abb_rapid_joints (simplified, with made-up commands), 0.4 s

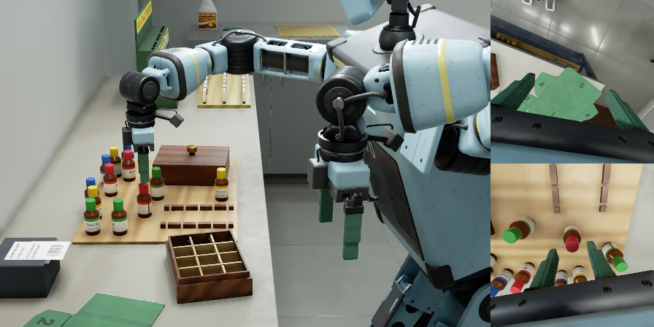R joints 114 42 -101 80 94 -82 36, 571 -286 120, 1 0 -100, -3 100 0, 45. L joints 30 126 -3 127 124 -76 29, 313 399 283, 0 0 -100, 0 100 0, 110. Torso joints 462. Base. Camera 617 1297 761, -17 -92 -37, -98 18 0
T_ROB_R: MoveAbsJ [113.6,41.6,-100.7,80.3,94.3,-82.4,36.3], v10, fine, tool0;
T_ROB_R: g_MoveTo 44.8;
T_ROB_L: MoveAbsJ [30.5,126.1,-3.4,127.5,124.3,-76.3,28.6], v10, fine, tool0;
T_ROB_L: g_MoveTo 110.0;
Set_torso [462.5];
Set_base [0.0,0.0,0.0];

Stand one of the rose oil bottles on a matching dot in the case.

T_ROB_R: MoveAbsJ [110.8,41.0,-101.0,79.2,92.8,-80.1,36.0], v80, fine, tool0;
